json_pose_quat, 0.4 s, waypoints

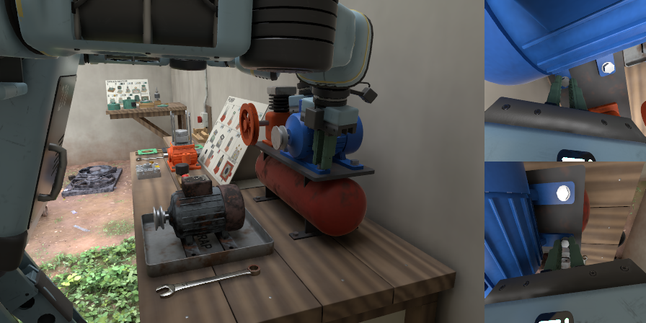R 571 -99 189, 1 16 -99, 15 -98 -15, 15. L 655 71 189, 0 -17 -99, -81 58 -10, 15. Base. Camera 185 -695 378, 32 91 -26, 94 -34 -2
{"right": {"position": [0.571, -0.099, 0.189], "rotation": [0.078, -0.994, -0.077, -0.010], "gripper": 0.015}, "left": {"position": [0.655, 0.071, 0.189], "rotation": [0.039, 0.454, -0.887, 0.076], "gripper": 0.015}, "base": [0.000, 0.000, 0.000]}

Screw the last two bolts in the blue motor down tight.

{"right": {"position": [0.571, -0.099, 0.188], "gripper": 0.030}, "left": {"position": [0.656, 0.070, 0.188], "rotation": [0.036, 0.450, -0.889, 0.079], "gripper": 0.025}}
